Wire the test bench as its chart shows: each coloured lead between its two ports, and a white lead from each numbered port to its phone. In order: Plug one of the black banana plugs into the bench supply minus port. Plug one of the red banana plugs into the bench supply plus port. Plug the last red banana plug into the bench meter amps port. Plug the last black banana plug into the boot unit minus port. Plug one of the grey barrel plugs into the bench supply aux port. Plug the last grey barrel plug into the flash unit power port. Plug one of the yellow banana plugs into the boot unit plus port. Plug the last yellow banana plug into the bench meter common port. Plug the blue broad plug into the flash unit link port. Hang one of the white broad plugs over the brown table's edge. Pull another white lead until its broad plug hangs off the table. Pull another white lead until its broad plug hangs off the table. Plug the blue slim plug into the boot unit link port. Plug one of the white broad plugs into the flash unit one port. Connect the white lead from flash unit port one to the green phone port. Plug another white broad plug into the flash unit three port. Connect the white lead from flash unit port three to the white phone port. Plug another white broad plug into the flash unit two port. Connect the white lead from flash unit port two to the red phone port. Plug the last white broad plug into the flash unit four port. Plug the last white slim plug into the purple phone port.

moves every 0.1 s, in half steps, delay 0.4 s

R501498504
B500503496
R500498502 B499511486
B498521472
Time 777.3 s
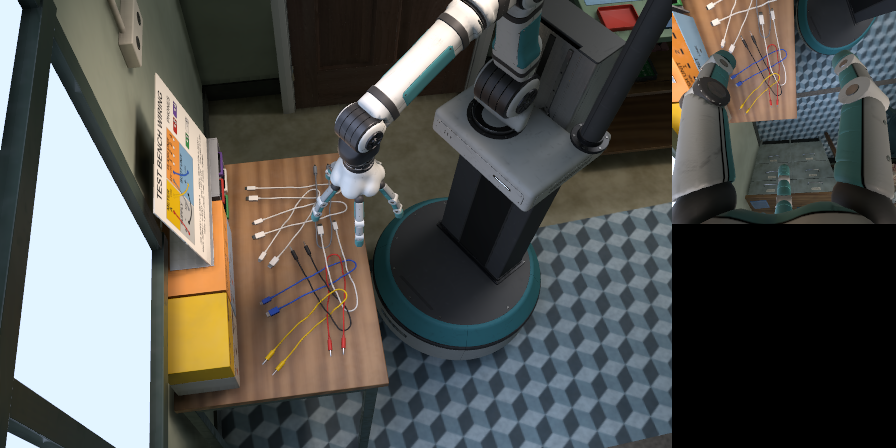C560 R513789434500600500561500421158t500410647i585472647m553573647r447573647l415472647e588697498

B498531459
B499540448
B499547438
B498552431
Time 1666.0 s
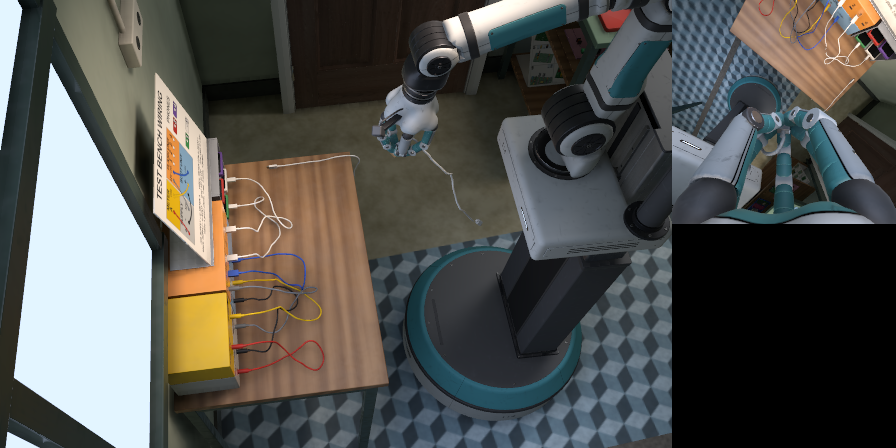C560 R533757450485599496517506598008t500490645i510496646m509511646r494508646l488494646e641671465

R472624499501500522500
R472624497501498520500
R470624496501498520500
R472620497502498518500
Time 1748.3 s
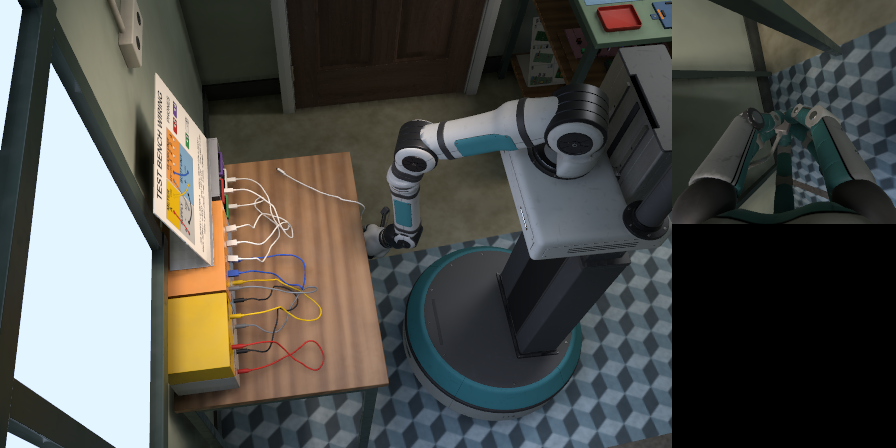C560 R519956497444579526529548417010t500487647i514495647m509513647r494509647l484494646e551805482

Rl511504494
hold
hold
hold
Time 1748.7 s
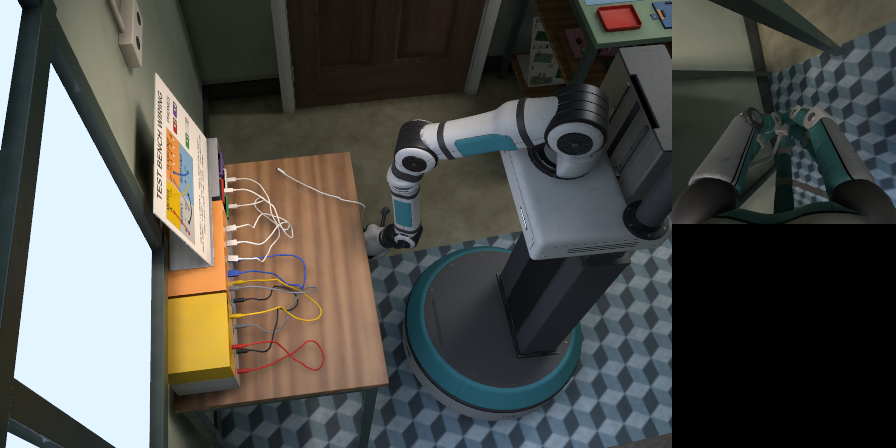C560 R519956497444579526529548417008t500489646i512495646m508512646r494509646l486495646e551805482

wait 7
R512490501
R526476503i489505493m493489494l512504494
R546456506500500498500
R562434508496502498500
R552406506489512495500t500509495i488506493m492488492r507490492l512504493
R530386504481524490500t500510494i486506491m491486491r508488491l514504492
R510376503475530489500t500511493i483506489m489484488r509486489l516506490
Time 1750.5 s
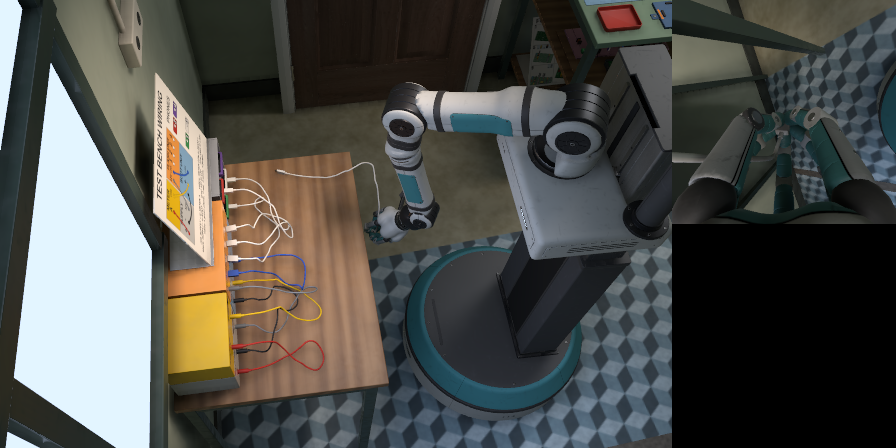C560 R532928499453585523519535408008t500490646i512496646m508512647r494509646l486495646e542775491

R496372501480540496500
R496376500478544499500
R498380500476550501500
R498388498474558501500
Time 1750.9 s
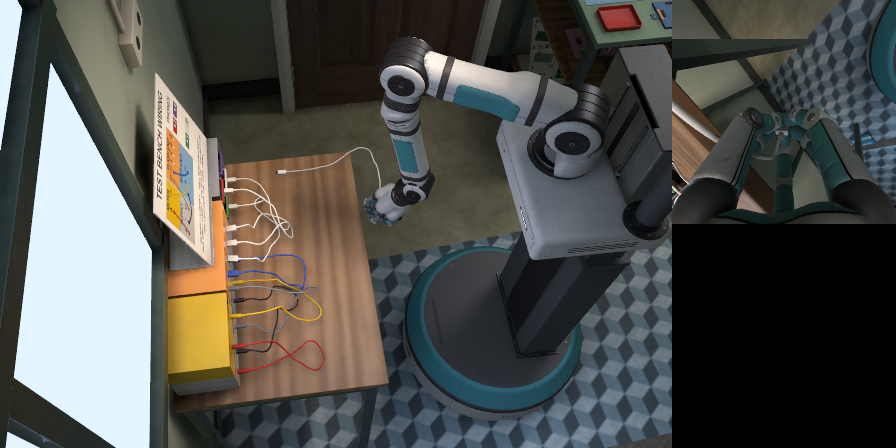C560 R532900499464591520494519402007t500490645i511495646m508512646r494509646l486495646e542742491

R499392496471566502500
R499394496471572502500
R499396496471574502500
R499396496473576503500
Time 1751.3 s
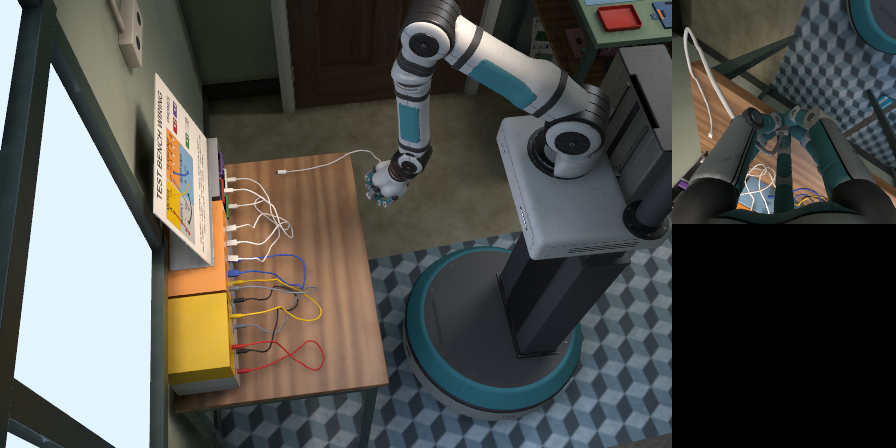C560 R531877498470594516464504407007t500490645i511495646m508512646r494508646l486495646e549720489

R500396496475574503500
R499406494477566503500
R500420496482558502500
R498422498484556502500
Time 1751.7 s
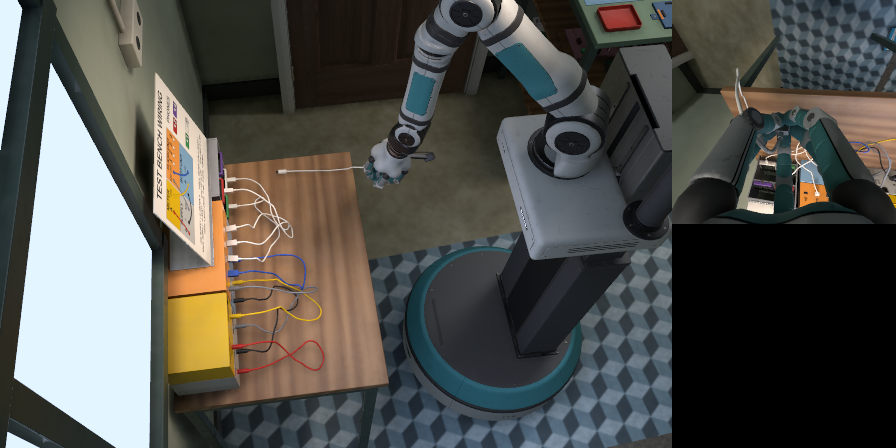C560 R531855497475596511421486440007t500490645i511495646m508512646r494508646l486495646e564697484

R499410496482564502500
R501400494481572504500
R501396494481574504500
R501396494481574504500
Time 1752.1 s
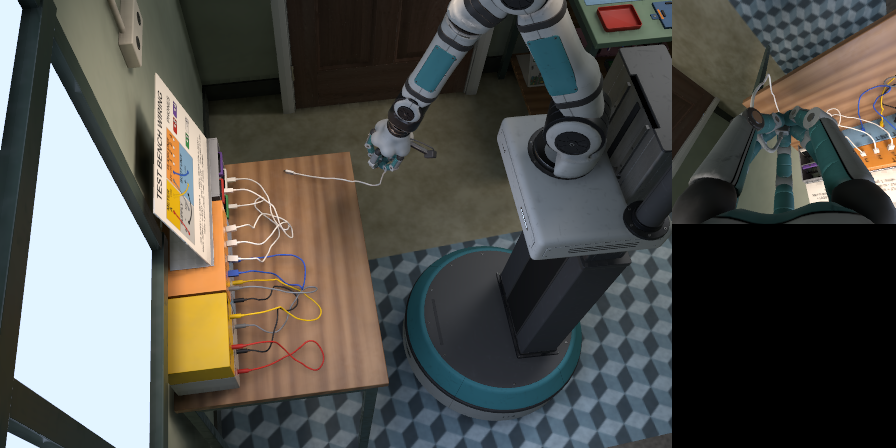C560 R531836496477597507403479486007t500490646i511495646m508512646r494508646l486495646e581682478

R500396496481574504500
R500396496482574502500
R499396496482572502500
R499398496482572502500
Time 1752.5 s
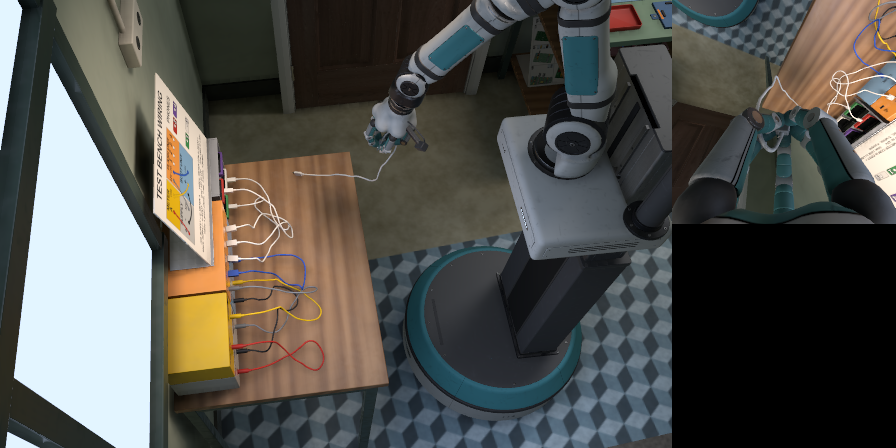C560 R531811494479597506414478547007t500490646i511495646m508512646r494508646l486495646e606672469

R499398496484574502500
R499396496484574500500
R499396496484574498500
R499398496486574498500
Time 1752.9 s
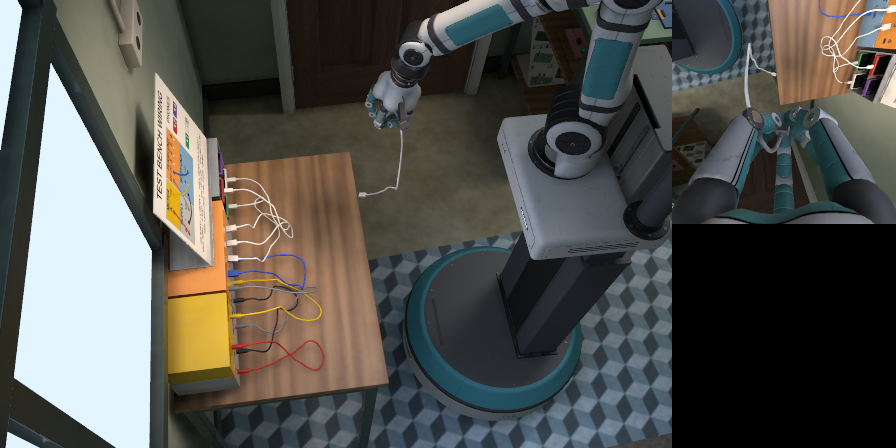C560 R531791493479598505446485583007t500490646i511495646m508512646r494508646l486495646e619670464

R499398496486574498500
R497414496486572500500
R491466495489564509500
R482528496492550515500
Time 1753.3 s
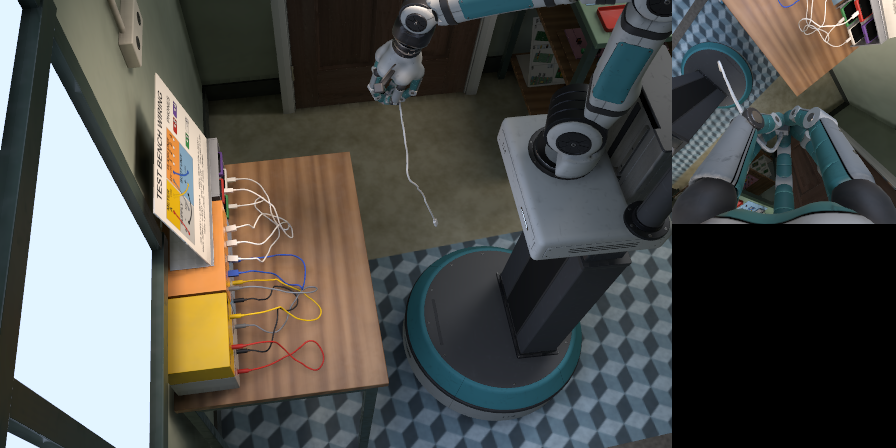C560 R531769492482598504499496600007t500490646i511495646m508512646r494508646l486495646e631670460

R480582498498528520500
R480612498501508520500
R482624498503500521500
R482626500504500519500
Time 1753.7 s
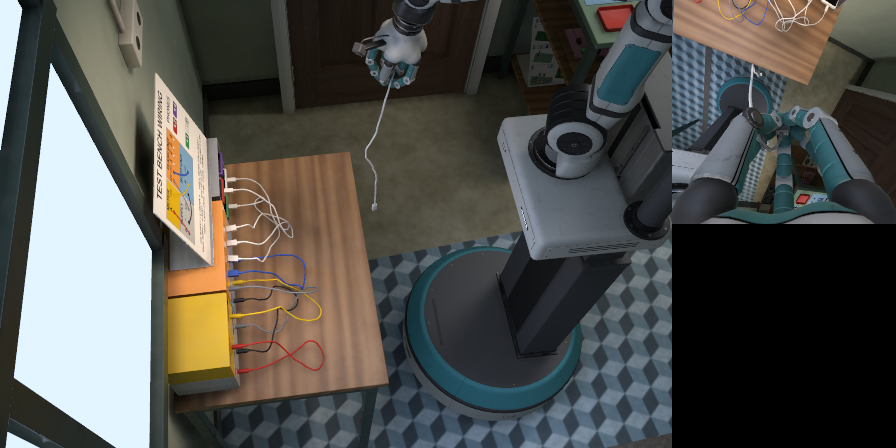C560 R530757490480598505548505588007t500490646i511495646m508512646r494508646l486495646e636671459

R482626500504500517500
R480626498506500515500
R476624497506498515500
R470620494506498517500
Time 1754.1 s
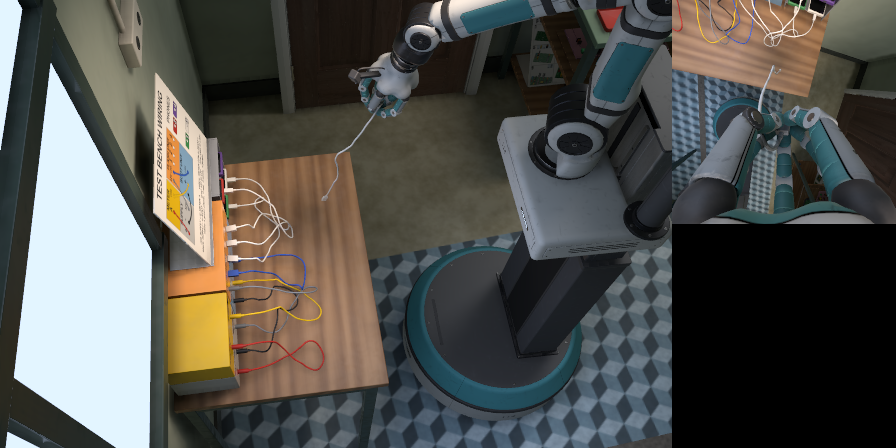C560 R524784490466594508554513583007t500490645i511495646m508512646r494508646l486495646e628670462

R461612493505498521500
R449602488505496523500
R434592484499496528500
R422582482494496533500
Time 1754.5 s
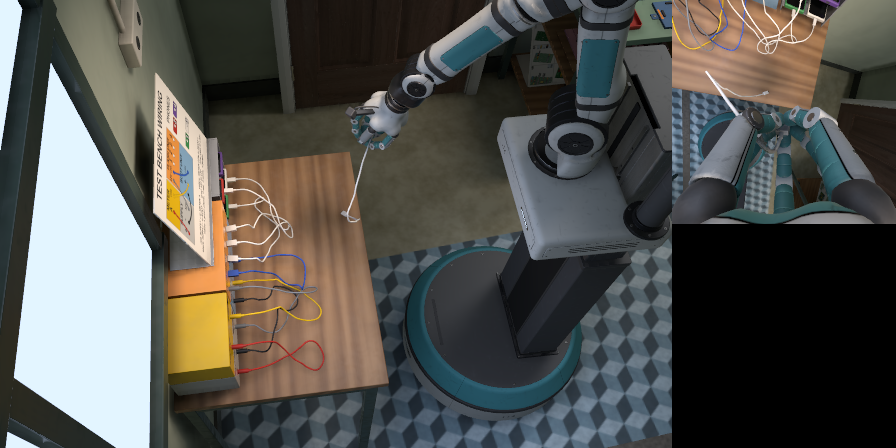C560 R518810489456589511552516584007t500490645i511495646m508512646r494508646l486495646e604672468

R412574477483496538500
R404566476474496543500
R402558478468496544500
R404556478464494544500
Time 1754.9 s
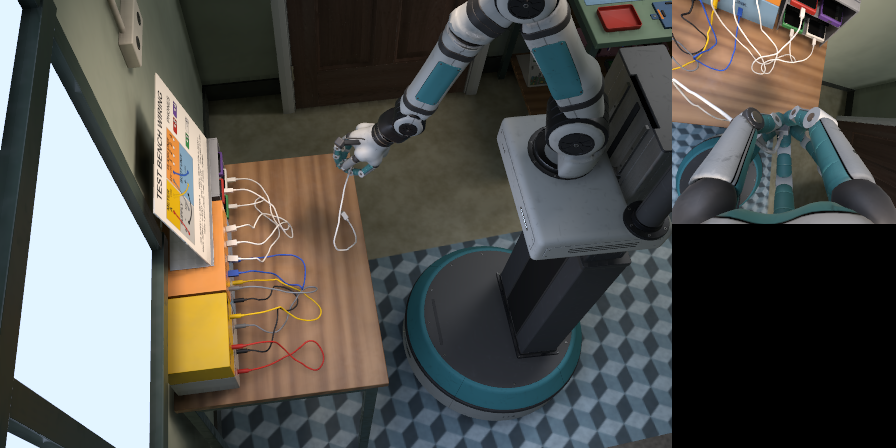C560 R506829486442581510548524585007t500490645i511495646m508512646r494508646l486495646e582681472

R410552479460490543500
R418550482459488541500
R424546482461488539500
R425544485465486538500
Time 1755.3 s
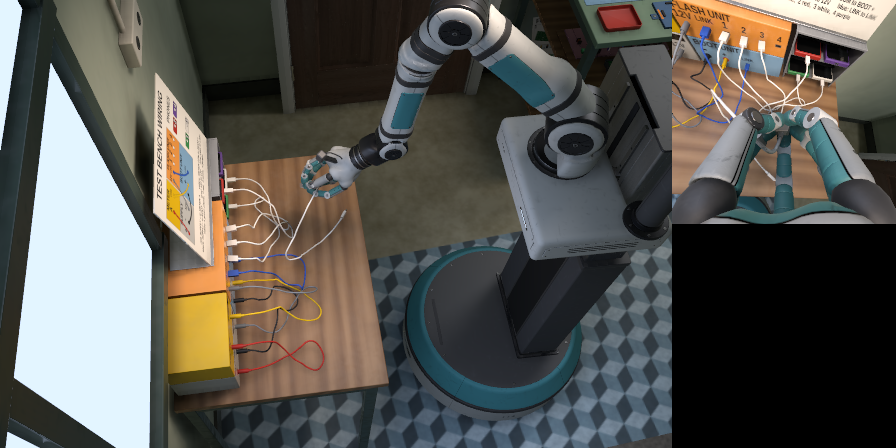C560 R484842481421560495535552578007t500490645i511495646m508512646r494508646l486495646e558702478

R427538487472486533500
R435530490483490522500
R441522491492494515500
R441518491497498512500
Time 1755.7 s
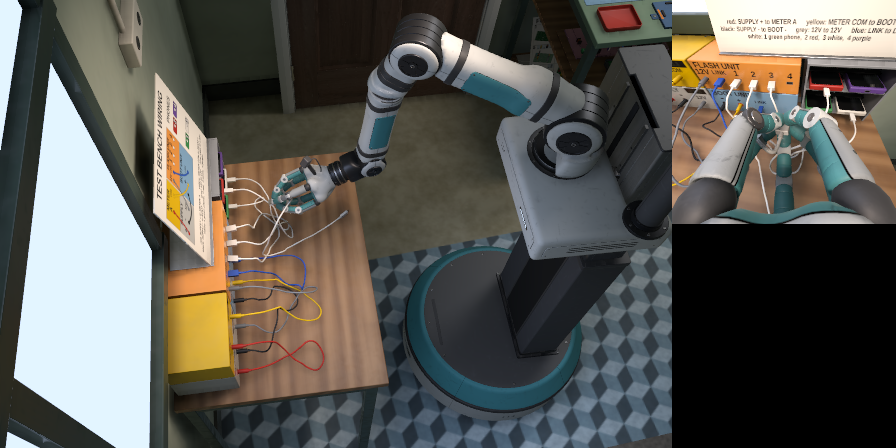C560 R465852475409531474510580560007t500490645i511495646m508512646r494508646l486495646e544729485

R446516493499500508500
R458512497
R474508497500500504500
R490502499t500509495i486506491m490486490r508488491l514505492
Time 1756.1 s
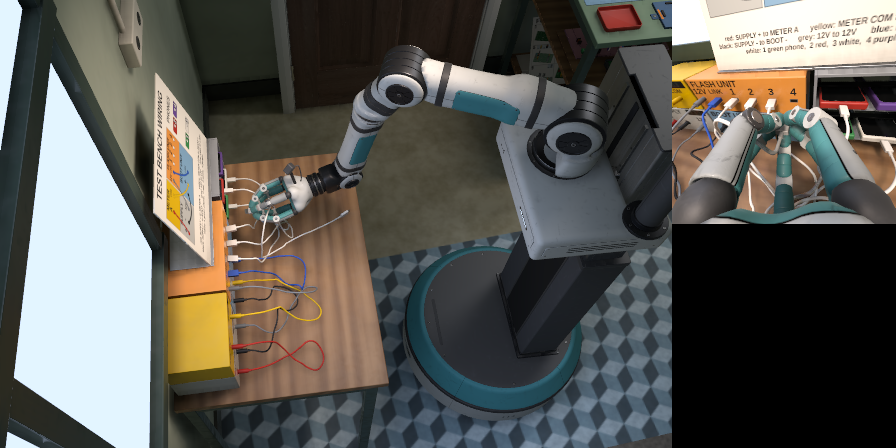C560 R448858472407513465493587549007t500490645i511495646m508512646r494508646l486495646e539754486

Rt500507496i489505493m492488492r507490493l511504494
R500496500500502500500
R500498500
hold
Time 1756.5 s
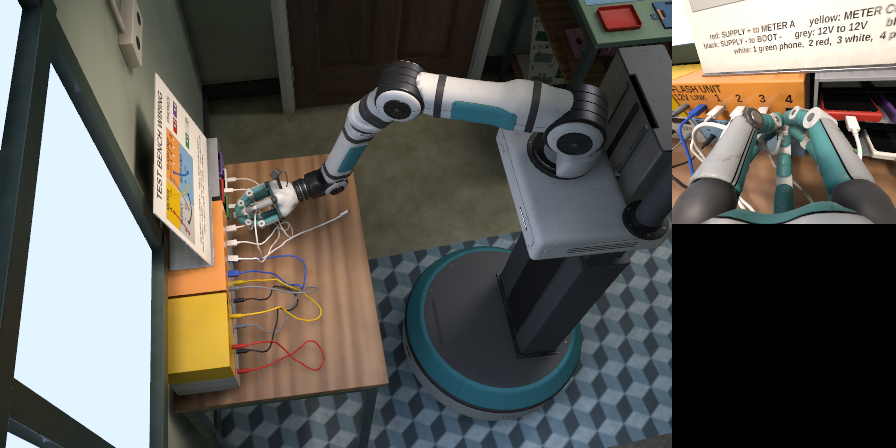C560 R442861472407510465491587549007t500490645i511495646m508512646r494509646l486495646e538760484

hold
hold
hold
hold
hold
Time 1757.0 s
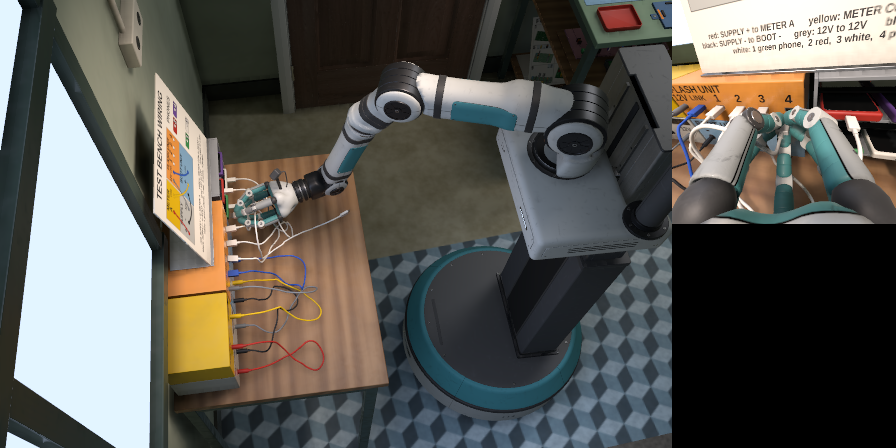C560 R442861472407510466491587549008t500489646i511495646m508512647r494509646l486495646e538760484

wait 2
R496498500502504500500
R492498499502506500500
R490496499502506502500t500508495i488505492m491487492l512504493
R490496499502508502500t500509495i486506491m490486491r509488491l514505492
R490496497t500511494i484506490m489484489r510486490l516505491
R490496497t500511493i483506489m489483488r510486489l516505490
R490496499
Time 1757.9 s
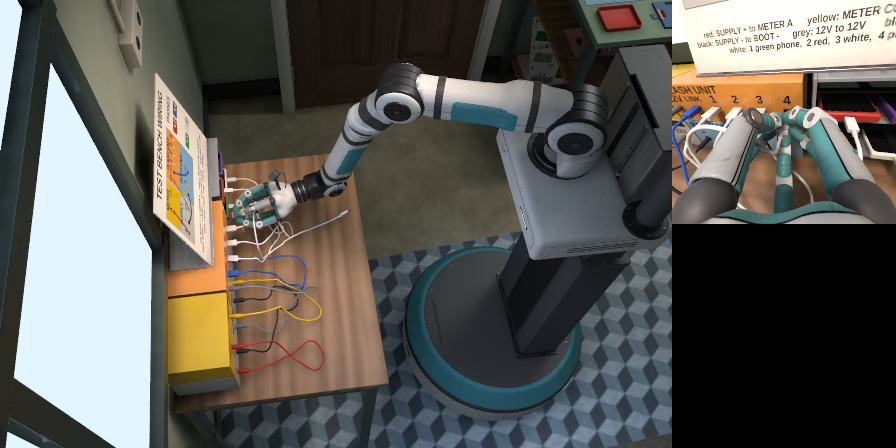C560 R440861472406510468492586550008t500489646i511495646m508512647r494509646l486495646e538760483

R490496499
R490496497
R486496496
hold
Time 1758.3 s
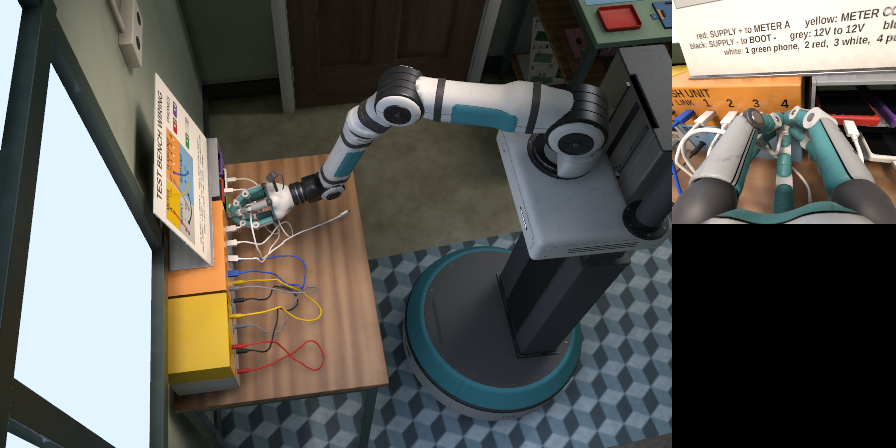C560 R439861472405510471493586551007t500490645i511495646m508512647r494509646l486496645e538761482

hold
hold
hold
R484496498
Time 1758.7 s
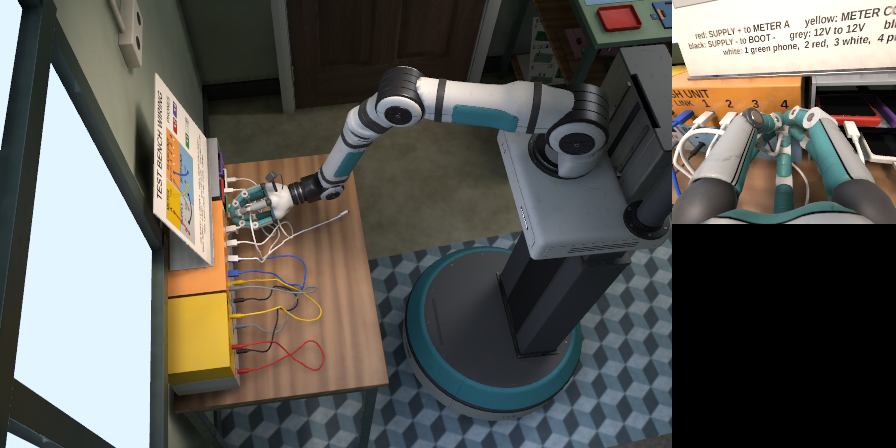C560 R438861472405510471493586551007t500490645i511495646m508512647r494508646l486495645e538761481

R482496498
R478496497
R476496495
hold
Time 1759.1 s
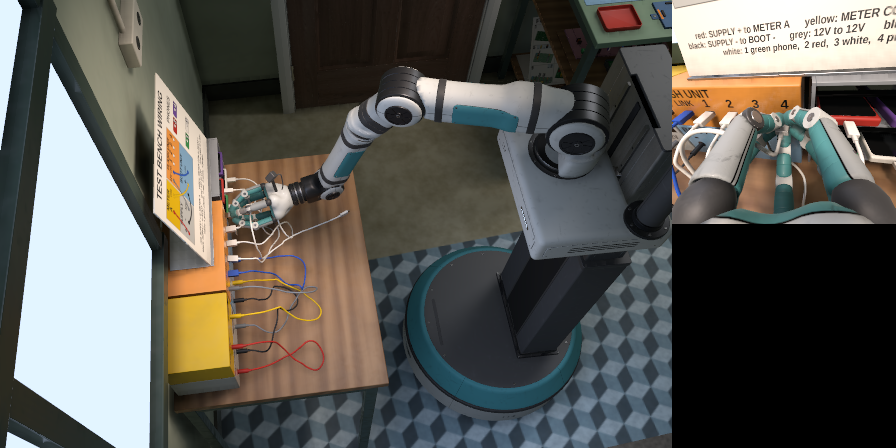C560 R438861472405510471494586551007t500490645i511495646m508511647r494508646l486495645e538761481

hold
hold
hold
R478496499490500499500
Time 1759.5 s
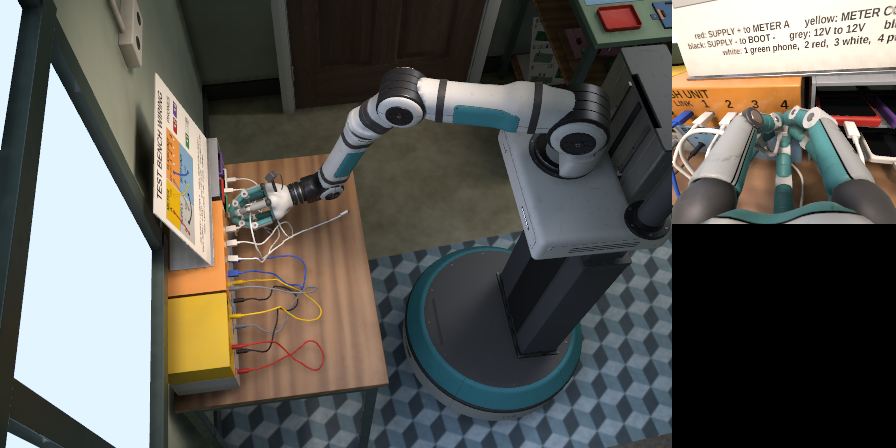C560 R438861472405510471493586551007t500490645i511495646m507511646r494508646l486495645e538761481

R478496499484500498500
R476496497496500501500
R476494497512500503500
R474494497522502503500
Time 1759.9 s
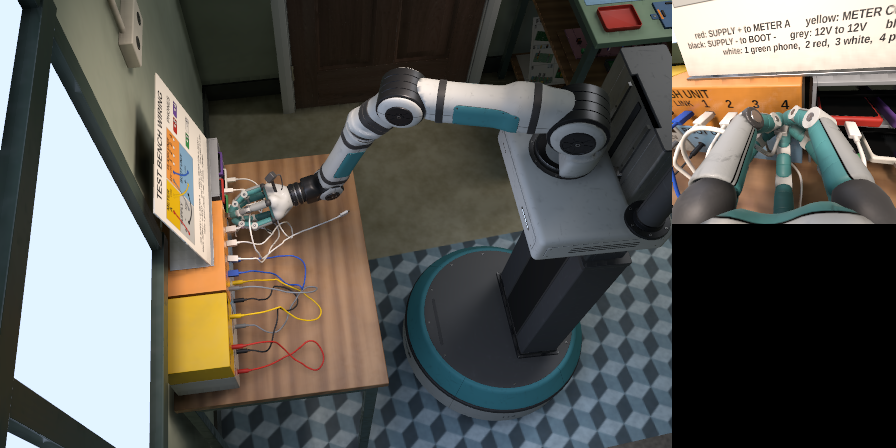C560 R438861471405510471494586550007t500489645i510494646m507511646r494508645l486495646e538762481

R474494497520502502500
R474494499504500500500
R474496499488500501500
R474496499488500501500
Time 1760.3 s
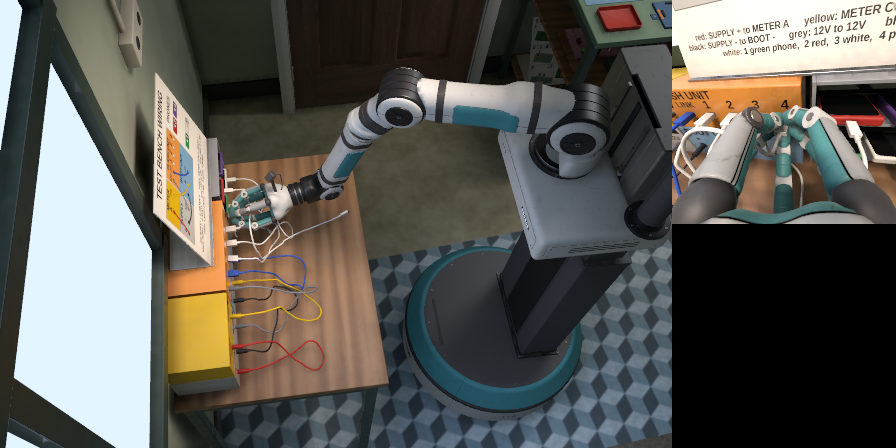C560 R438861471405510470493586551007t500489645i510494646m507511646r494507645l486494646e538762481

R474494499
hold
hold
R498494502
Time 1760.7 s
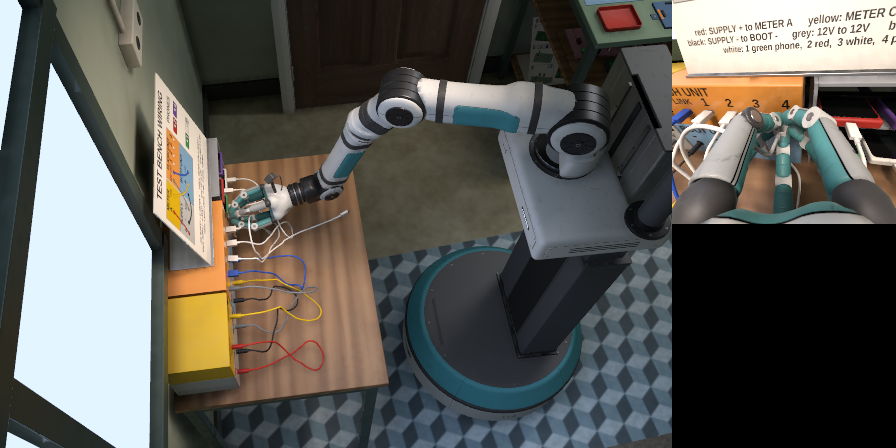C560 R438861471405510470493586551007t500489645i510494645m507511646r493507645l485494646e538762481

R518494504
R518498500
R512496499t500510495i486507491m490487491r508489492l514506492
Rt500508496i489506493m492489493r507491494l512505494
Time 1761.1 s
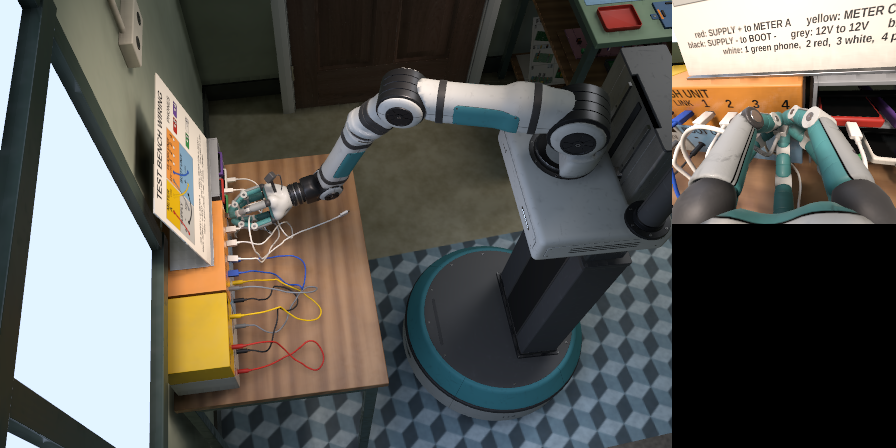C560 R438861471405510470493586551007t500489645i510494646m507511646r494507645l485494646e538762481

hold
hold
Rr507490493
hold
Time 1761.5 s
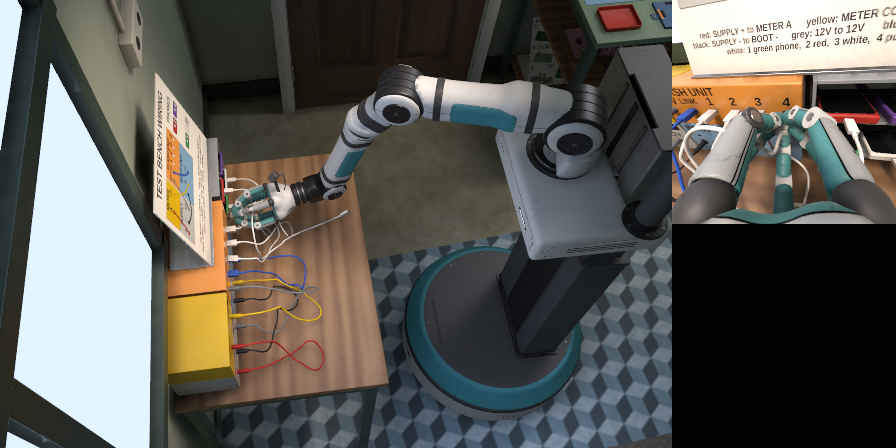C560 R440860472405510471493586551007t500489646i511495646m508511646r494508646l486494646e538760482

hold
R498500500498494502500
R494500501498490504500
R494500503
R494500501
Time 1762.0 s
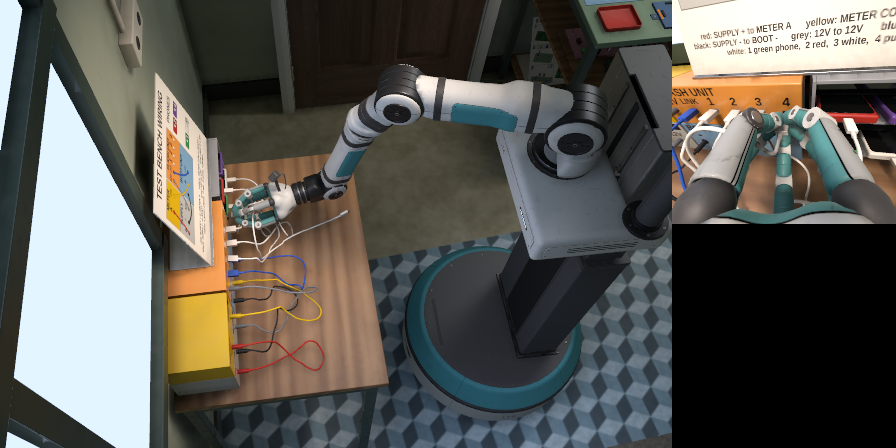C560 R440860472405510471493586551008t500489646i511495646m508512647r494508646l486495646e538760482

R494498499
R494496499
R492496499t500509495i488506492m491487491r508490492l513505492
R490496499t500510494i486506491m490486490r509488490l514506491
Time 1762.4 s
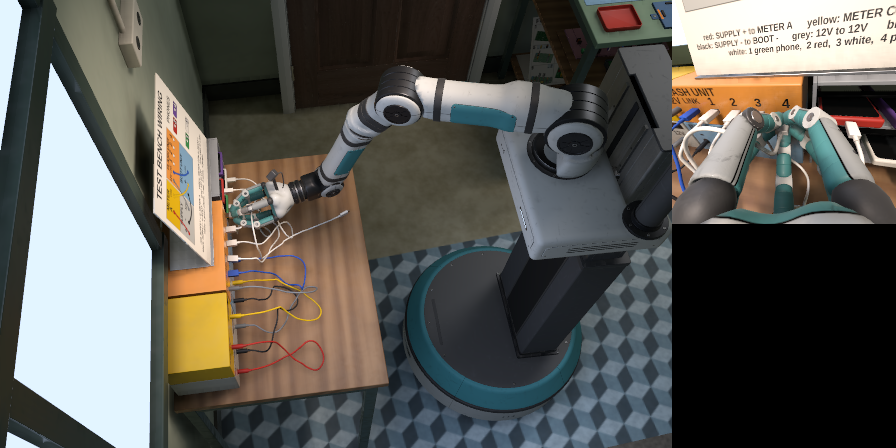C560 R439861472406508466490586549008t500489646i511495646m508512647r494508646l486495646e538762483

Rt500511494i485507490m489484489r510487490l516506490
Rt500511493i484507489m489484488r510486489l517506490
hold
hold
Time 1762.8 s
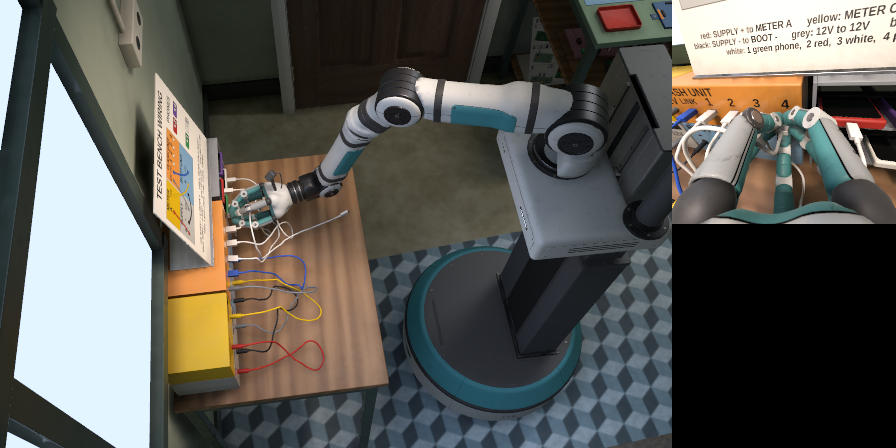C560 R438861472406508466490586549007t500489646i511495646m508512647r494508646l486495646e538763483

R490496499
R488496499
R486496496500500500500
R484494496
hold
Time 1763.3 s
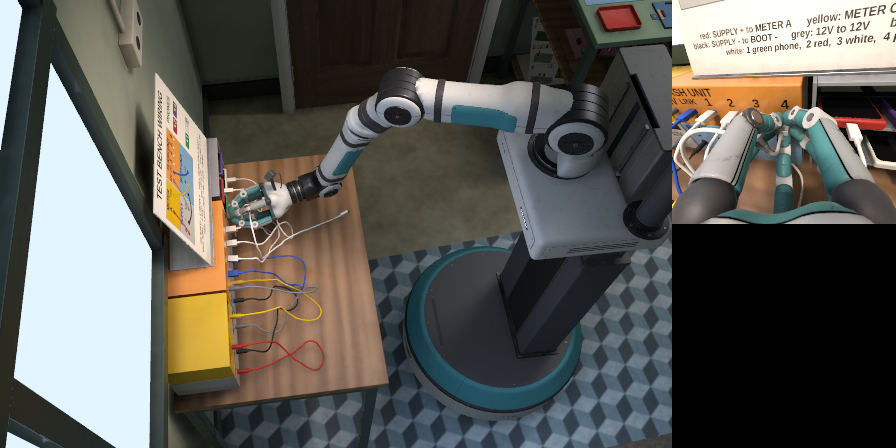C560 R438861472406508466490586549007t500490645i510495646m508511646r494508646l486495646e538764483

hold
hold
R484496498
R480496498
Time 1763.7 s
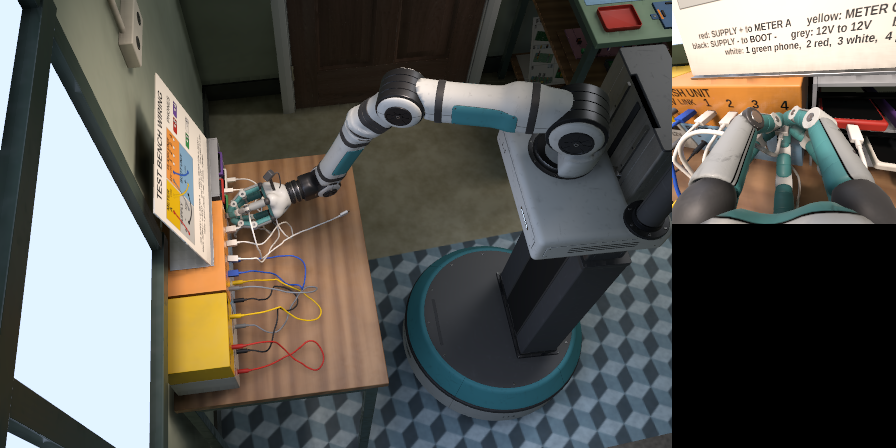C560 R437861472406509466490586549007t500490645i510495645m508511646r494508646l486495646e538764483

hold
hold
hold
hold
hold
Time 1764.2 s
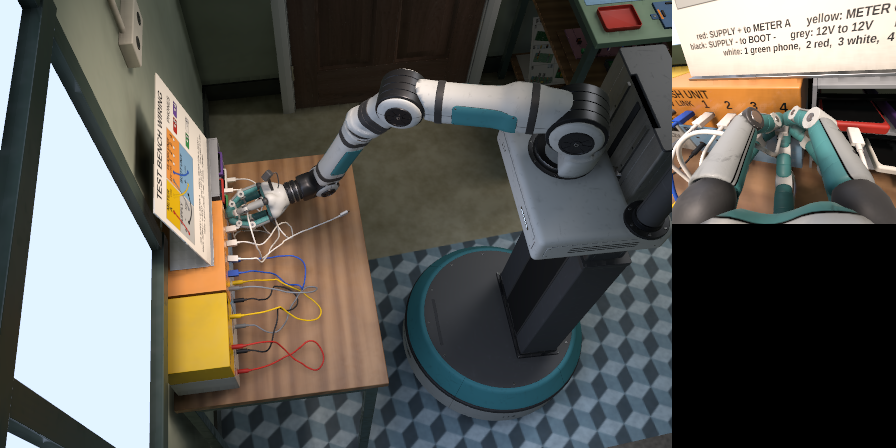C560 R436861471407509465490586549007t500490645i510495645m508511646r494508646l486495646e538764483

R496496498
R502496498t500511494i485507490l516506490
R504496499t500506496i490505493m493489492r507491493l511505493
Rt500497499i501501498m499498497r500501498l502502498
Rt500491501i508499501m504504500r495507501l495499501
Rt500490501i509499501m504505500r494508501l494499501
